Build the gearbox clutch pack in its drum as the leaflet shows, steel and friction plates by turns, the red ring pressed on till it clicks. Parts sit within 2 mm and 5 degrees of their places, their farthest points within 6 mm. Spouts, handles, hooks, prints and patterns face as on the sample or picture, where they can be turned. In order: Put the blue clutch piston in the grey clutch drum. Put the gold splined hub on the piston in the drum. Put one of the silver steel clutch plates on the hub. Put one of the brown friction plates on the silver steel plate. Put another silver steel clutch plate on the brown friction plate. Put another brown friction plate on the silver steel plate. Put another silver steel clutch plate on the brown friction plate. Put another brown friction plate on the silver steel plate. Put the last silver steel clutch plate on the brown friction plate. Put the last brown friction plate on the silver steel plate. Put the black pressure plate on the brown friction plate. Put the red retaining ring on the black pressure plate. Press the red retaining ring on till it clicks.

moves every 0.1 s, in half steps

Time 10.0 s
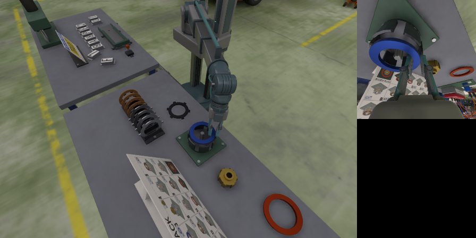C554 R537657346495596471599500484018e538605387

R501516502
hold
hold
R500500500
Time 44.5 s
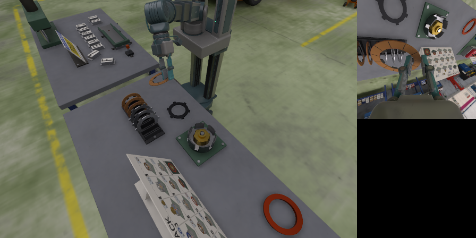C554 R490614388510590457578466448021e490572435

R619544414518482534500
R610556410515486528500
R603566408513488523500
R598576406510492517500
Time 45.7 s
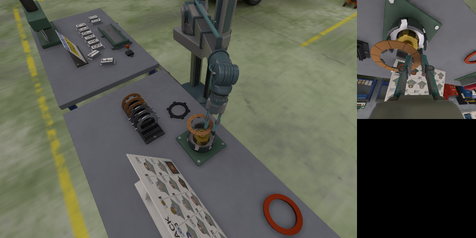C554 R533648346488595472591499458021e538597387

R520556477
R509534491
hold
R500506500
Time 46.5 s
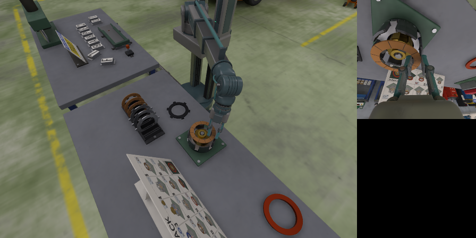C554 R536655343487595472591500458021e541604384

R499508503
R497516503503502501500
R497522503
R497522503
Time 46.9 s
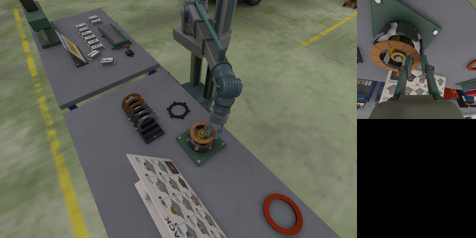C554 R536658344486595473591501458021e541605384

R498516501
hold
hold
R500500500
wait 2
R500500500500500500510
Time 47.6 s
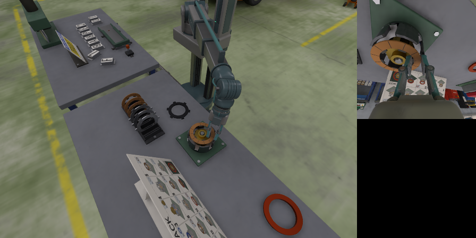C554 R536659344486595473590501457021e541607384

R500500500500500500505
hold
hold
R502498499
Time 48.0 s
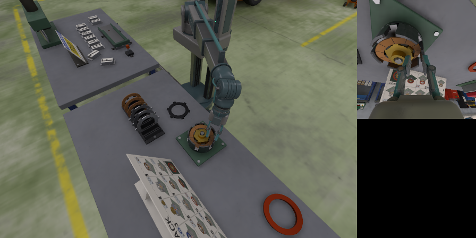C554 R536659344486595473590501457026e541607384

R507494497
R509494496
hold
hold
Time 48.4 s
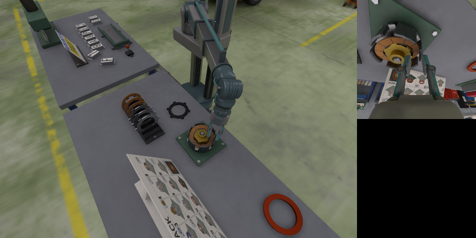C554 R537659343486595473590501457026e542606383

hold
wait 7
R500492500
R500486500
R500482500
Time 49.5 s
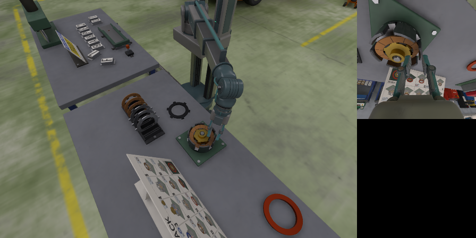C554 R537657343486595473590501457026e542606383

R500484500
R500488500
hold
hold
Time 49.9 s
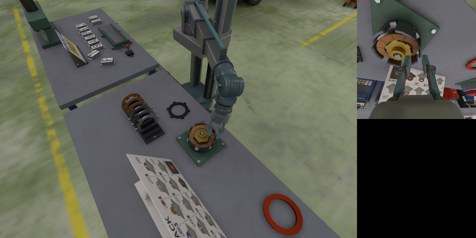C554 R537655343486595473590501457026e542604383

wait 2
R496500502501506497540
R493502503502516495540
R486502504505532491540
R481502507508548488540
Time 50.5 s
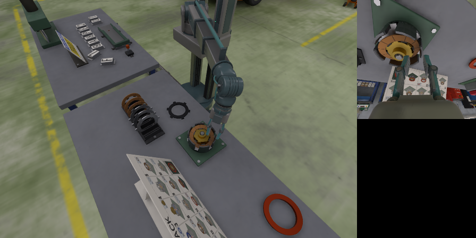C554 R536656344487596475588500452038e541603383

R476502509510560484539
R472504511514570483500
R470504512513574481500
R469504510513576481500
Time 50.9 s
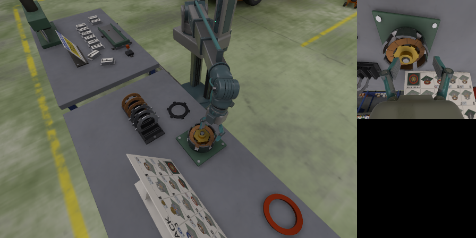C554 R532656345488598485566497425077e537603378

R469502510513574481500
R471502509513572481500
R474502510514566483500
R476502509510558484500
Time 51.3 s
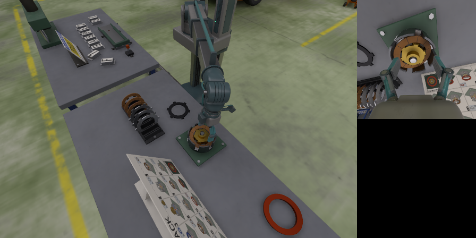C554 R527656346495600495533497406077e530602374

R481502507508544488500
R488502503505530491500
R495502503505518496500
R496500502
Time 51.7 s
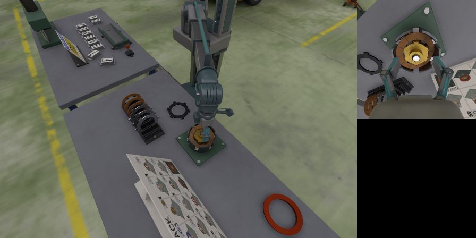C554 R525657347500600500513500401077e525602372

R498500501
hold
hold
R500510500
R500522500
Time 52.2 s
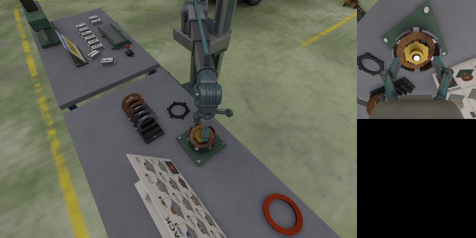C554 R525657347500600500511500401077e525602372

R500532500
R500536500
R500530500
R501524502498500501500
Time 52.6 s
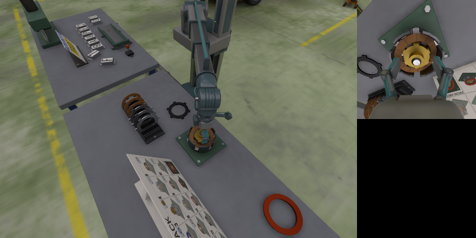C554 R525662347500600500511500401077e525607372

R499516503
R500512504
R500510504
hold
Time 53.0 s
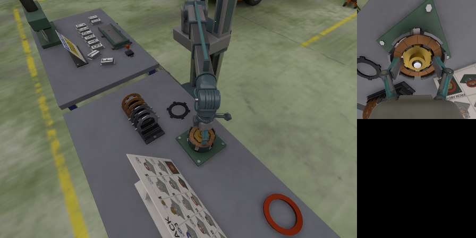C554 R525664348500600500511500401077e525609373

R499506503
hold
hold
hold
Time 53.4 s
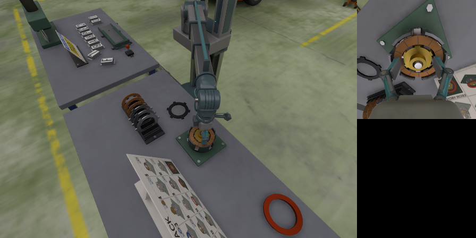C554 R525664348500600500511500401077e525609373

R500504500
hold
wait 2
R500492500
R500480500
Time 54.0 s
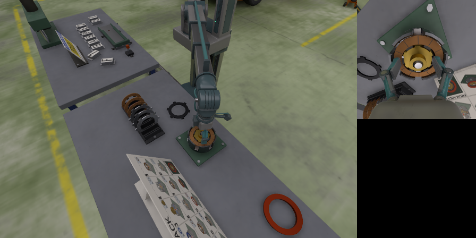C554 R525664348500600500511500401077e525609373

R500462500499500498497
R500448500
R500448500
R500458500
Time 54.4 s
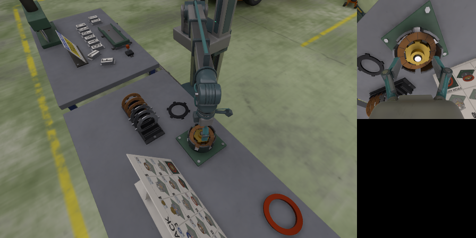C554 R525657348500600500511500401074e525603373

R500474500
hold
hold
hold
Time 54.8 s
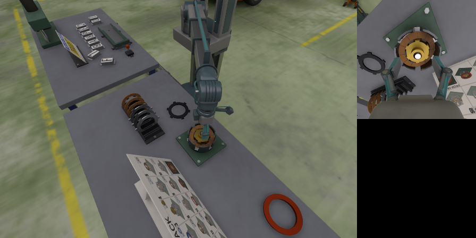C554 R525654348500600500511500401074e525600373

R500500500500500500503
hold
hold
hold
hold
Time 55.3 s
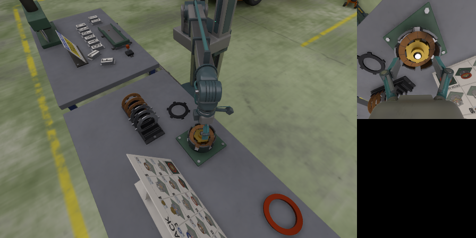C554 R525654348500600500511500401077e525600373

R500500500501500493469
R499500498502500486500
R498500496503502472500
R497500495505502463500
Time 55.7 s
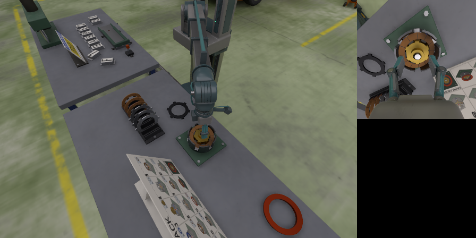C554 R525654348509600501511500401052e522600373

R498506496505502463500
R497512497504502470500
R499522498502502479500
R500528500
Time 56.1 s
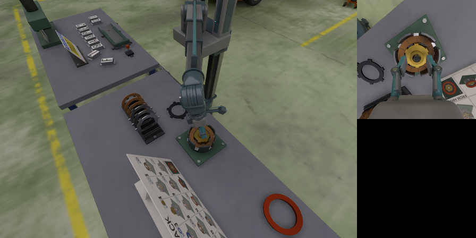C554 R524656348524597502510500400046e513603371

R500532500
R500530500
R500520500
hold
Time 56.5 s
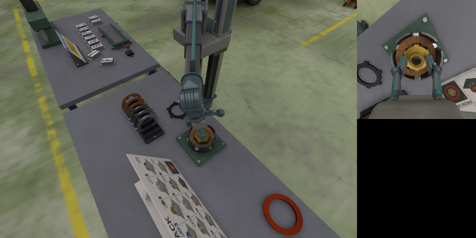C554 R524660348526597502509500400046e512607371

R500504500
hold
hold
R500500500500500500485
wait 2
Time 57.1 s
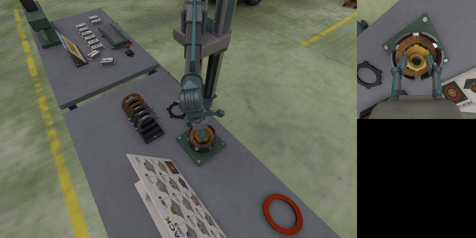C554 R524661348526597502509500400046e512608371

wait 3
R500500500500500500493
hold
hold
R500500500500492500500
R500500500500488500500
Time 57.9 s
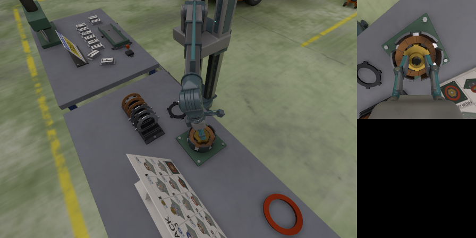C554 R524661348526597502510500400038e512607371

R500500500500494500500
R500500500500504500500
R500500500500514500500
R500500500500518500500
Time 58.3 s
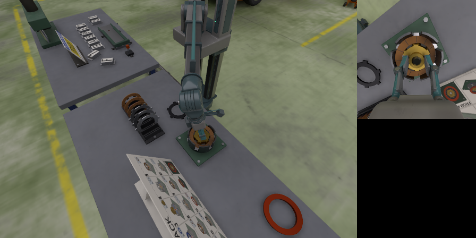C554 R524661347526597502511500401038e512607371

R500500500500510500500
R500500500500498500500
R502500499500490500500
R501500497500488500500
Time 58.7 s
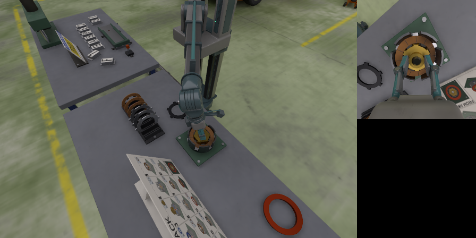C554 R524661348526597502508500400038e512607371

R501500497500494500500
R501500497500500500500
hold
hold
